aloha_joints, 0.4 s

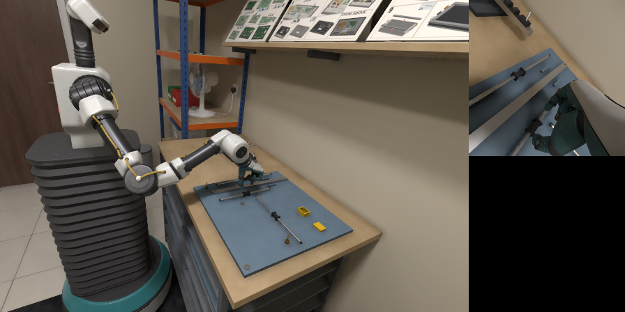R joints 24 42 97 52 -79 -11, 533 -406 66, 0 1 -100, 96 29 1, 27, tips 15 18 125, 15 76 125, 6 44 74, -10 40 66, -21 39 59. Torso joints 329. Base. Camera 106 -1039 542, 44 79 -42, 89 -45 9
[0.419, 0.738, 1.687, 0.914, -1.381, -0.187, 0.28, 0.015, 0.018, 0.125, 0.015, 0.076, 0.125, 0.006, 0.044, 0.074, -0.010, 0.040, 0.066, -0.021, 0.039, 0.059, 0.329, 0.000, 0.000, 0.000]

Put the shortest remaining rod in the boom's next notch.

[0.394, 0.720, 1.662, 0.891, -1.343, -0.216, 0.28, 0.015, 0.018, 0.125, 0.015, 0.076, 0.125, 0.006, 0.044, 0.074, -0.010, 0.040, 0.066, -0.021, 0.039, 0.059, 0.329, 0.000, 0.000, 0.000]
